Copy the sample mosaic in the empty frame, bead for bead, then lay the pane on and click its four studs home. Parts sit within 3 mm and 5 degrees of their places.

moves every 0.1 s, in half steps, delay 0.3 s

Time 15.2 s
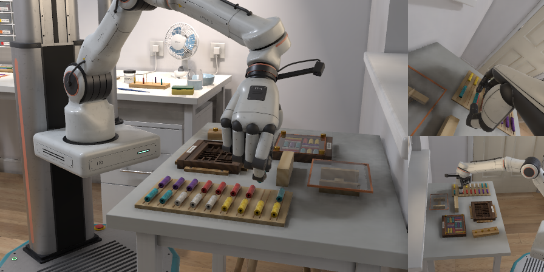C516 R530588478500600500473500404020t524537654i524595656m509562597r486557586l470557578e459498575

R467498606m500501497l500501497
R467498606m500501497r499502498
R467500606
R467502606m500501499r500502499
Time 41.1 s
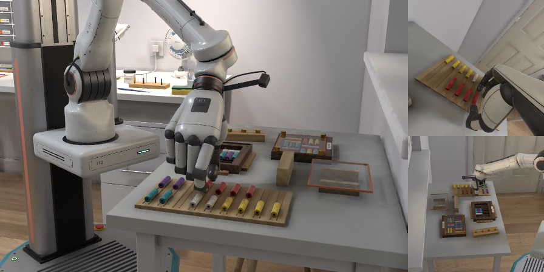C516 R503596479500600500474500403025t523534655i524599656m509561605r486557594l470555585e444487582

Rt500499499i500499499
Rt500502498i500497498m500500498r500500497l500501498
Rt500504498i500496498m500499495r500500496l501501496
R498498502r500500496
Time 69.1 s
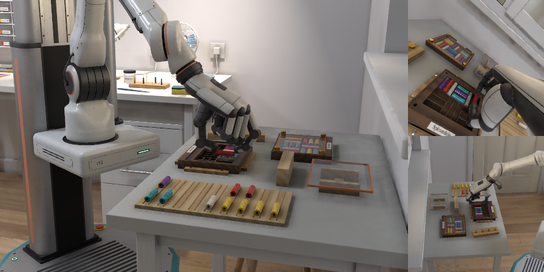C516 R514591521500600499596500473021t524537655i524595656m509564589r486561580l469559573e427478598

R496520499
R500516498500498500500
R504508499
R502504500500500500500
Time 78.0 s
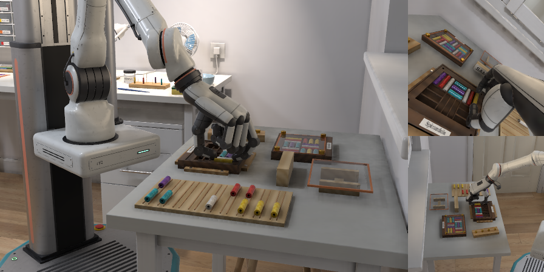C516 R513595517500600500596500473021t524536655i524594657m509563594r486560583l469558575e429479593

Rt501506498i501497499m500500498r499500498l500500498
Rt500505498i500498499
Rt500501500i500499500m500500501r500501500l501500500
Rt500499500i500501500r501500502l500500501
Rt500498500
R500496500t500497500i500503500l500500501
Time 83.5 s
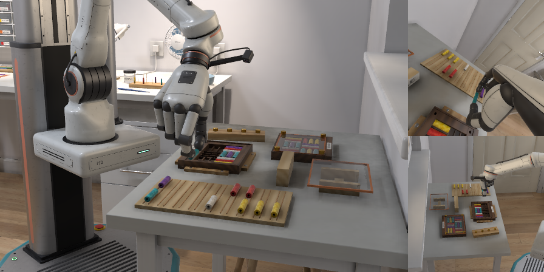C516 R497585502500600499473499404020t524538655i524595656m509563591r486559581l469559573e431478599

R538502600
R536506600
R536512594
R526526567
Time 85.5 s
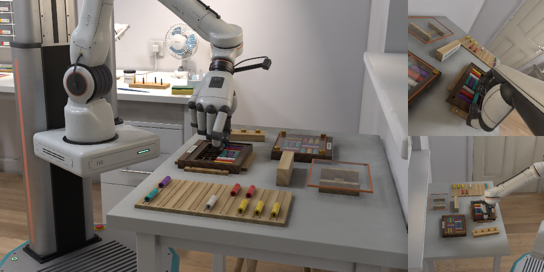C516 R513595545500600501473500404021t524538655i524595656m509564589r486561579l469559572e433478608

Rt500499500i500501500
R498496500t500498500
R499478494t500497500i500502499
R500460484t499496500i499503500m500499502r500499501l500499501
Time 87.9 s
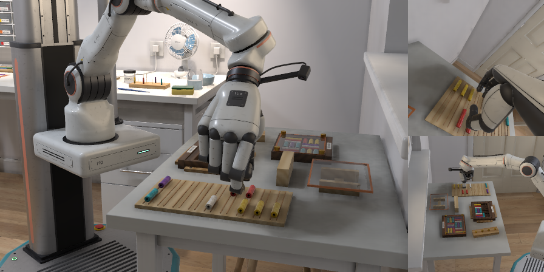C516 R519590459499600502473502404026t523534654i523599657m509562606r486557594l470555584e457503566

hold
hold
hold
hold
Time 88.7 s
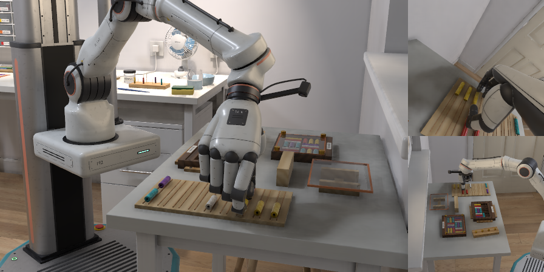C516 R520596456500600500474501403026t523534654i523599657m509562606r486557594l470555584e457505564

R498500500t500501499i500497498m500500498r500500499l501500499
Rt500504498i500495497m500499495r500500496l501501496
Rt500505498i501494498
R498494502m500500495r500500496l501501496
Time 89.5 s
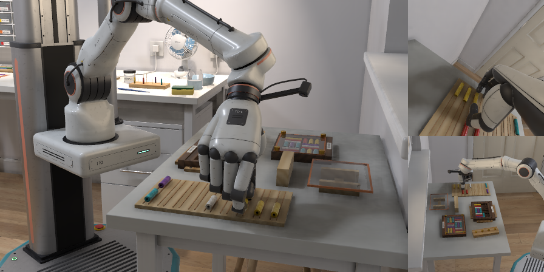C516 R520596455500600501473501404020t524537654i524594656m509562599r486557589l470557580e458506564

R489470592m500500496r500501496l500501497
R490486598m500500496r499501496l500501497
R488496601
R488498603m500501497r499502498l500501498
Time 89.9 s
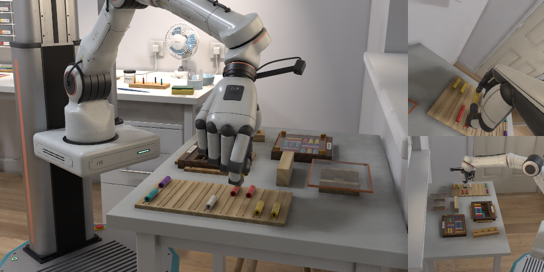C516 R518586467501600500473500404020t524537654i524595656m509562594r486558584l470557576e454497571

R488498601502500502500
R488500599t501507498m500502499r500502499
R488500601
R488500603
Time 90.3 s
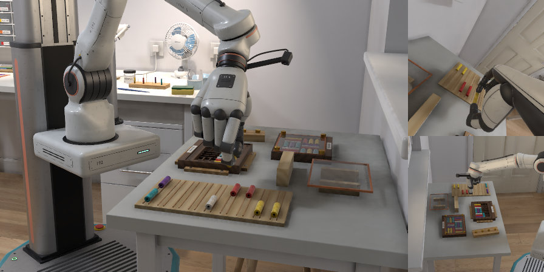C516 R516585489501600499473499404020t524537654i524595656m509562590r486559580l469559573e447487585

R488500603
R488500601
R486498601
R488500601
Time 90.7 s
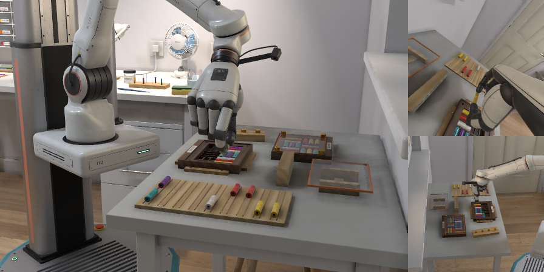C516 R513585511501600499473499404021t524537655i524595656m509564589r486561580l469559572e439481597

R488506601
R489514594
R491526568504498501500
R495532535
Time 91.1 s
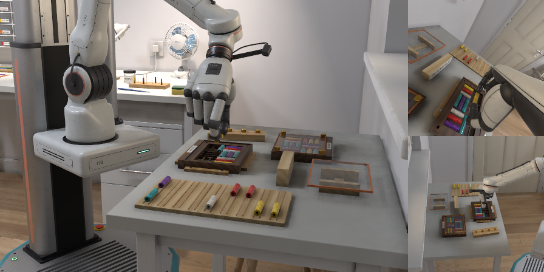C516 R511585533501600499473499404021t524537655i524595656m509564589r486561580l469559572e431477606

R498522512
R499508504t500505498i501495498r500501499
Ri501495499
Rt499503499i500497499m500500501r499500500l500500501
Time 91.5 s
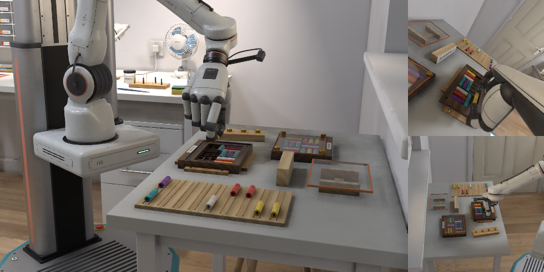C516 R509591545500600499474499403021t524537655i524595656m509564589r486561580l469559572e427476610

R498500498m500499503r500499502l501499502
R498510498m500499504r500499503l501499503
R498518498t500503499r500499503l501499503
R500516502
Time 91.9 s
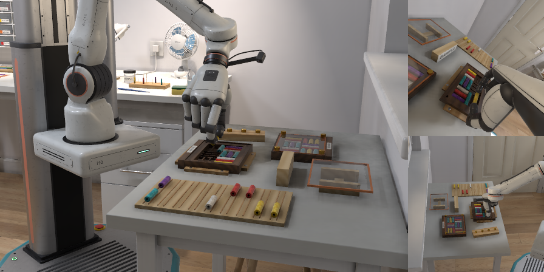C516 R509591546500600500474500403021t524537654i524595657m509564590r486561580l469559573e428476610

R501508504
R500504502m500500501r500500501
R498506500
hold
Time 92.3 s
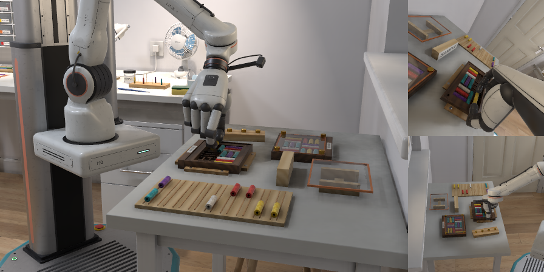C516 R509594546500600501474501403020t524537655i524595657m509563593r486560583l469558576e429477609

hold
hold
hold
hold
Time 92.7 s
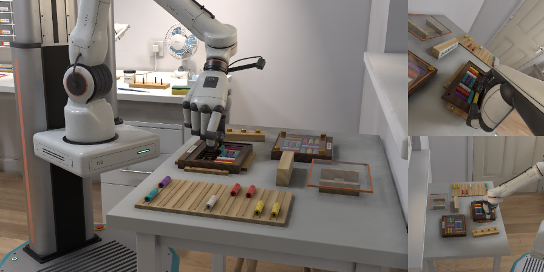C516 R509595546500600501474501403020t524537654i524595657m509563594r486560584l469558576e430477609

Rt500501500i500498500
R498500502t499500500i500499500
R498498502t500499500i500501500
R498494500t500497500i500502499
R495476493i500503499
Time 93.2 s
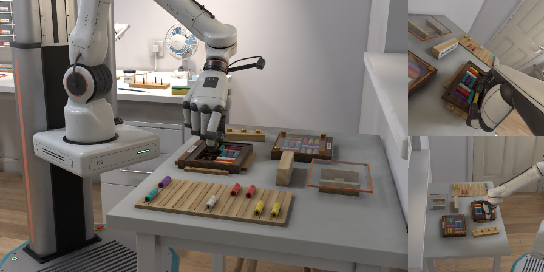C516 R509595546500600501474501403020t524537654i524595657m509563594r486560584l469558576e430477609

R491458481t500497500i500504500m500499503r500499502l500499502
R479456450m500499507r500500503l501498504
R464464420m500499508r500500503l501498504
R456478403m500500507r500500503l501498504
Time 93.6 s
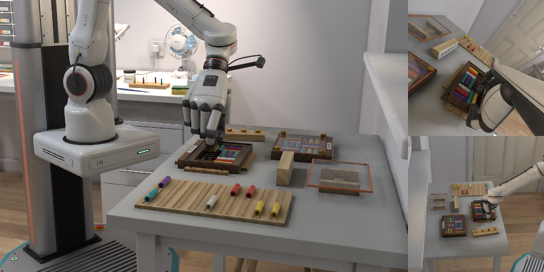C516 R509593545500600500474500403023t524535654i524597656m509563594r486560584l469558576e429477609

R455488399r500500503l501499503
R456498401r500500503
R455500399496502501500m500500501r500500503l500500502
R455498399r500499502l500500502
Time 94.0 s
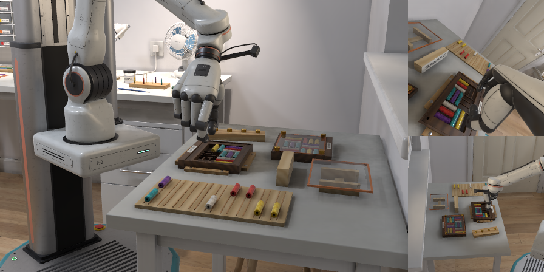C516 R503586530500600501474501403026t524533654i524600657m509562603r486559588l470555581e425476608

R455498399r500499502
R453500400
R455500399r500499502
R455500399r500499501
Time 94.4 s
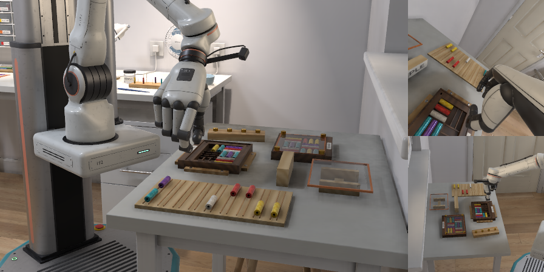C516 R494585508500600502474502403026t524533654i524600657m509562605r486559592l470555584e427477603

R456504401
R456518403
R461534413
R474544445
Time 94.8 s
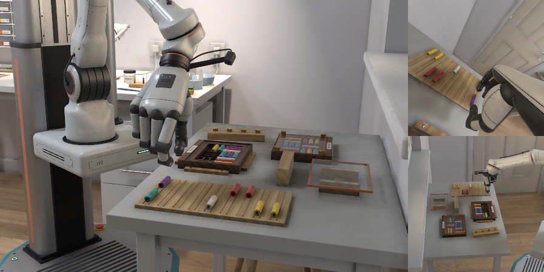C516 R484586486500600502474502403026t524533654i524600657m509562605r486557594l470555584e430479593

R488546475
R497528494
hold
hold
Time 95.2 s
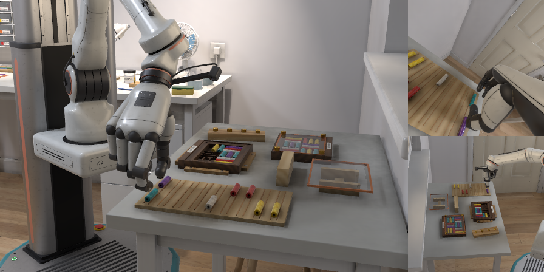C516 R477592468500600502474502404026t524533654i524600657m509562605r486557594l470555584e433484581

R500500502
hold
hold
R498498502t500506500i500495500
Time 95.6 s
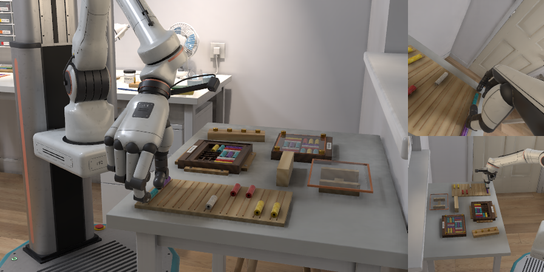C516 R476596467500600501474501404026t524533654i524600657m509562605r486557594l470555584e434485580

R499498504
R499498504i500495500
Rt500498500i500499499
Rt500500499i500497498m500500499r500500499l501501499
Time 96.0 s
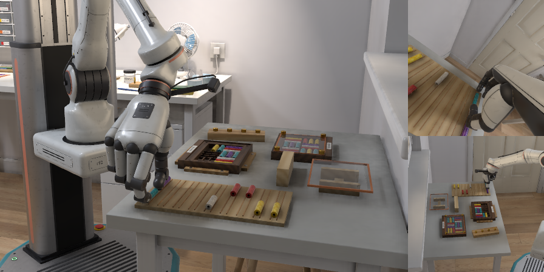C516 R476596467500600500474500404022t524536654i524597657m509562605r486557594l470555584e434485580

Rt501503499i501495498m500500496r500500496l501501497
Rt501505498i501495498m500500495l501501496
R498494502m500500495r500500496l501501496
R501474506t500506499i501494499m500500495r500500496l501501496
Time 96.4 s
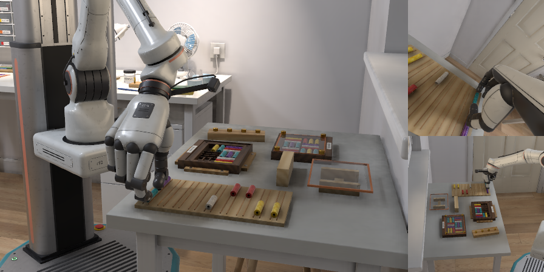C516 R476596468500600500474500404020t524537654i524595656m509562604r486557593l470555584e434485580

R504456514m500500496r500500496
R516450542m500500496r500501496l500501497
R527458575m500500496r500501496l500501497
R534472594
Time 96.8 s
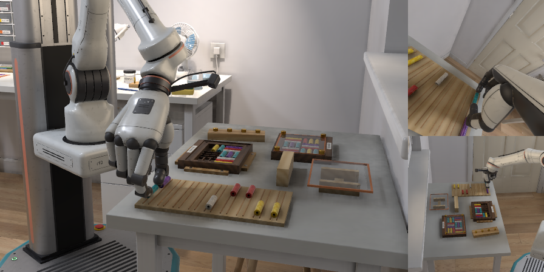C516 R477593468500600500473500404020t524537655i524595656m509562597r486557587l470557578e433484581

R534488598t501507498m500500496r499501496l500501497
R536498600
R537498602m500501497r499501497l500501498
R537500602
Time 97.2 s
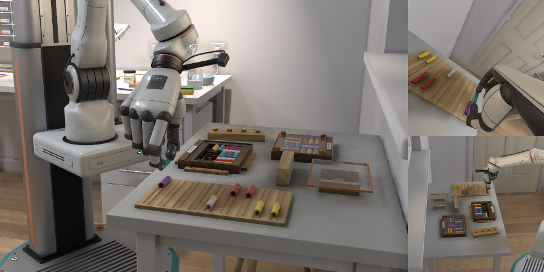C516 R483585485500600499473499404020t524537655i524594657m509562593r486558583l470558575e430480592

R537500602m500502499r500502499l500501499
R536502600
R536502600
R536500600
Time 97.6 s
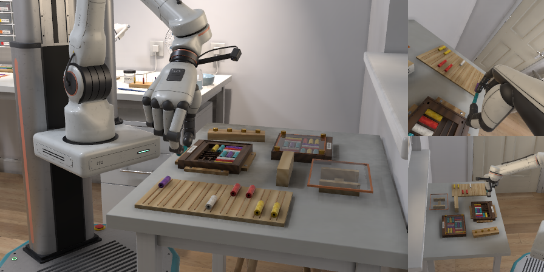C516 R491585507500600498473498404020t524537655i524595657m509563590r486559580l469559573e426477603

R536500600
R536508600
R536514594
R526526567
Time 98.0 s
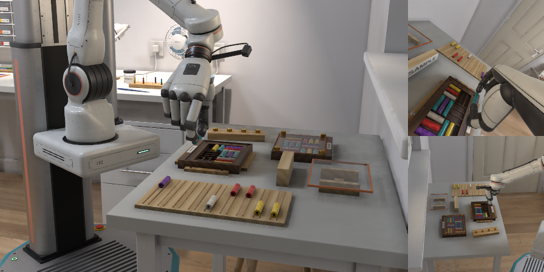C516 R499585529500600498473498404021t524537655i524595657m509564589r486560580l469560572e423476609

R511534537
R504524514
R501508504
hold
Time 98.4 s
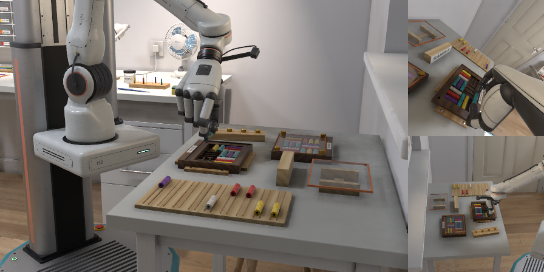C516 R505589546499600498473498404021t524537655i524594657m509564589r486560580l469560572e423476611

hold
R498510498
R498520498
R498518502
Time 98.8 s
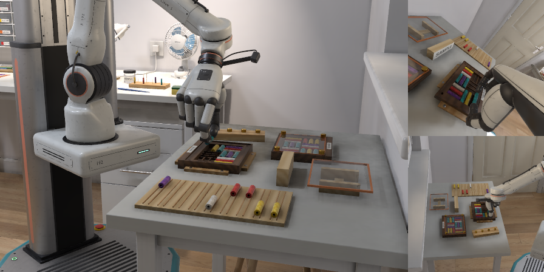C516 R505591547500600500474500404021t524537655i524595657m509564589r486560580l469560572e425476611

R499508504
R498504502
R498506500
hold
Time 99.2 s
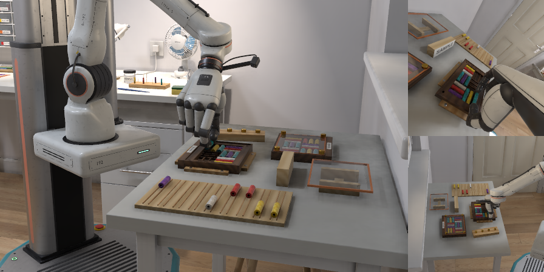C516 R505594547500600500474500404021t524537655i524595657m509564589r486560580l469560572e426476610

hold
hold
hold
R500500502t500504499i501495498
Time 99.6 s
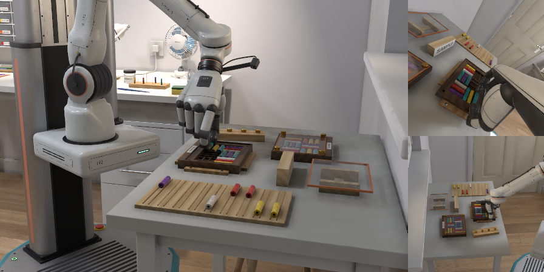C516 R505595547500600500474500404021t524537655i524595657m509564589r486560580l469560572e427476610

Rt500501499i500498499
R498498502t500499500i500501500
R498494500t500498500
R499476494t500497500i500502500
R503458479t499496500i499504500m500499503r500499502l500499502
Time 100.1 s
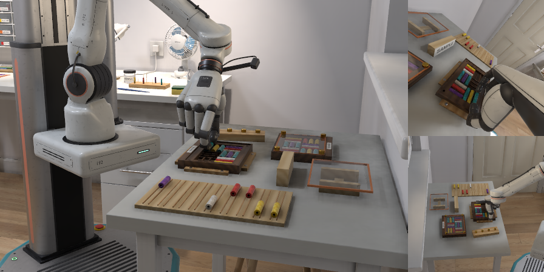C516 R505595547500600500474500404021t524538655i524595657m509564589r486560580l469560572e427476610

R507456447m500499508r500499505l501497504
R512464413m500499508r500499505l501497508
R514480397i500500499m500500509r500498509l501499504
R515492393i500500499m500499508l500500502
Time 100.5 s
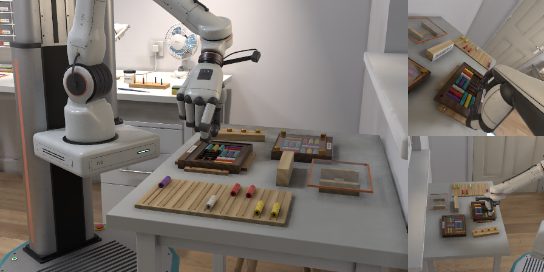C516 R506589544500600500474500404026t524534655i524599657m509563591r486560581l469559573e425476611

R515498393r500499507l500500502
R515498391m499499504r500500503
R515498391r500500502l500500502
R515500393m500500501r500500501l500500502
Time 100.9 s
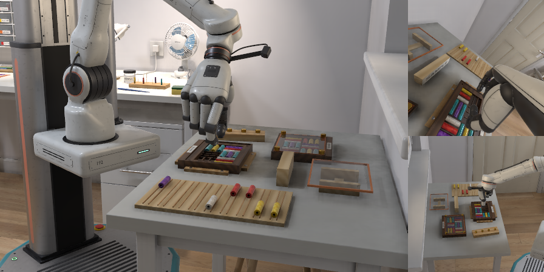C516 R510586522499600502474501404027t523533655i523599656m509562603r486557591l469557579e432478604

R515502393l501500502
R515504395l501500502
R516518399l501499502
R513532405
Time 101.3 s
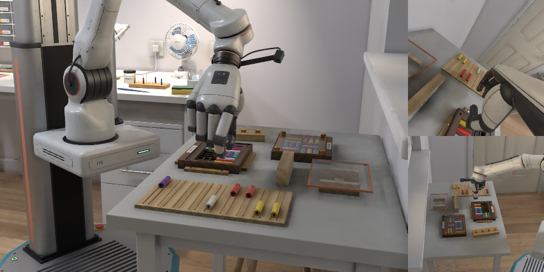C516 R514586498499600502474502404026t523533655i523600656m509561605r486557593l469557582e442483593

R508544440
R502544473
R501528494
hold
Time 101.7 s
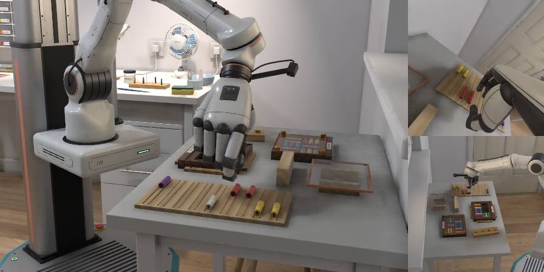C516 R517591477499600502474502404026t523533655i523600656m509562605r486557594l470556584e451492579

hold
hold
R498500500t501505500i500497500
Rt501507500i500495500
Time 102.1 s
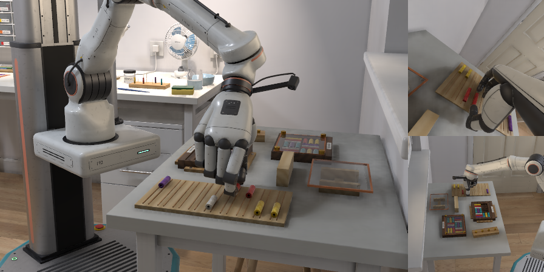C516 R517596475500600501474500404026t523533655i523600656m509562605r486557594l470556584e453494576

Ri501495500
Ri500495500
Rt500499499i500499499
Rt500501498i501497498m500500497r500500497l500500498
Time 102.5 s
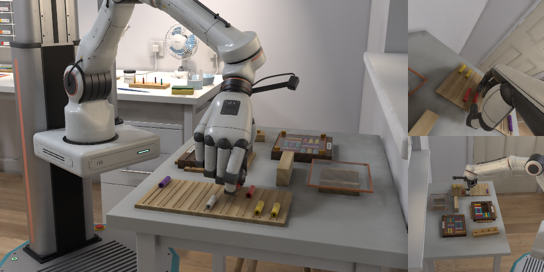C516 R517596475500600500474500404020t524538655i524596656m509562605r486557594l470556584e453494576

R498496502m500499495r500500496l501500496
R498482502500494500500i500498500r500500496
R497466507500488500500m500500495r500500496l501501496
R495458521500478500500t500503500m500500496r500500496
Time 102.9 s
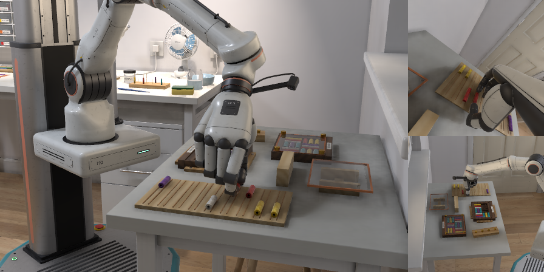C516 R517596475500600500474500404020t524537654i524595656m509562604r486557592l470556583e453494576

R493458535500466498500i500497499m500500496r500501496l500501497
R491468548500462498500t500504500m500500496r499501496l500501497
R490480554500462500500i501496499m500500496r499501496l500501497
R490488558502462500500t501505498i501495498m500501496r499501496l500501497
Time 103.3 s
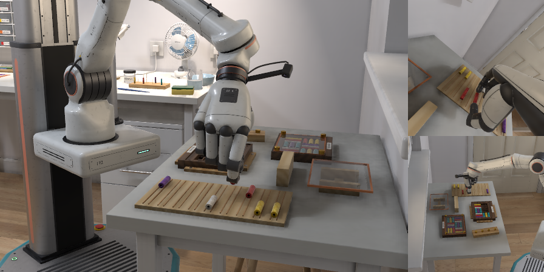C516 R517589478499600500487500401019t524537654i524595656m509561598r486557587l470557578e449491579

R490490560502462500500i501494498m500501497l500501497
R488494560502464498500m500501497r500502498l500501498
R488496560502462498500t500506498m500502498r500502498
R488498560502462500500i501494498m500502498
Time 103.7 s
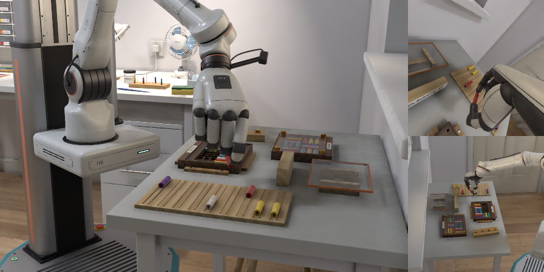C516 R515585490499600500516500401019t524538655i524595656m509562592r486558582l469558574e439483589

R490498560502462500500
R490500560504462497500r500502499
R488498560504462497500
R488498560502462500500
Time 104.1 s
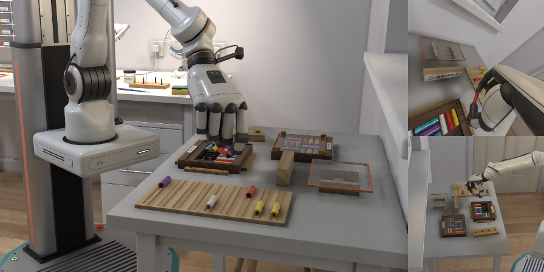C516 R513585503499600499544499410021t525538655i524595656m509564590r486560580l469559573e430478598

R490498560502462500500
R490500560504462499500
R490500560504462497500
R490498560504462497500
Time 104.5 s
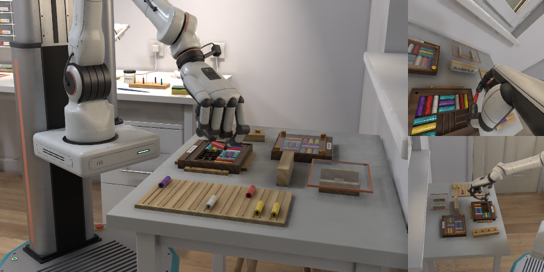C516 R510585516499600498568499427021t525538655i524595656m509564589r486561580l469559573e422476606

R490500560504462499500
R492508560504460499500
R493516553504462499500
R495524535504472499500
